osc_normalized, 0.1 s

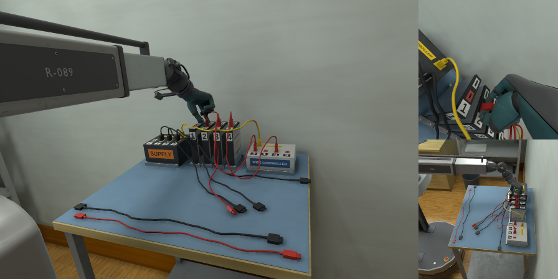R 821 1 164, 1 -32 -95, 99 -12 5, 3, tips 15 32 121, 15 66 123, 6 35 83, -9 30 75, -18 31 67. Base. Camera 1 -329 386, 88 35 -31, 34 -94 -9

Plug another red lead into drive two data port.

[0.004, -0.003, 0.040, 0.031, 0.015, 0.041, 0.77, -0.004, 0.014, -0.006, 0.000, 0.000, 0.000, 0.000, 0.000, 0.000, 0.003, 0.006, 0.006, -0.003, 0.003, 0.007, 0.000, 0.000, 0.000]
